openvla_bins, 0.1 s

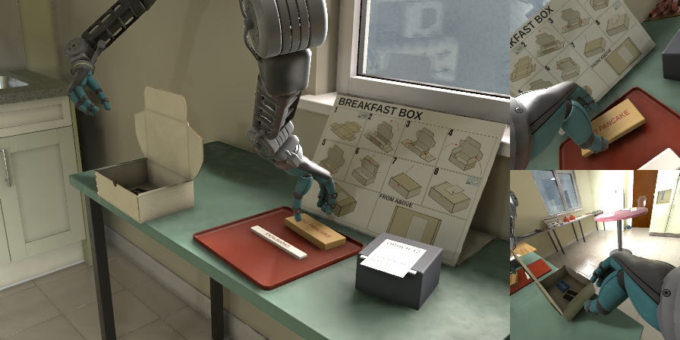R -432 -173 1471, 63 78 -4, -42 29 -86, 37, tips 15 21 125, 24 72 125, 6 72 125, -10 40 66. L 128 91 1160, 0 94 35, -86 18 -48, 63, tips 15 -8 124, 21 -85 125, 4 -86 125, -13 -86 122. Base. Camera 1330, 0 -94 -33

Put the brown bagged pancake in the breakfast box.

128 128 128 128 128 128 97 128 128 128 128 128 128 128 128 128 128 128 128 130 133 127 128 128 128 181 128 129 128 128 127 128 128 126 128 128 127 128 128 128 128
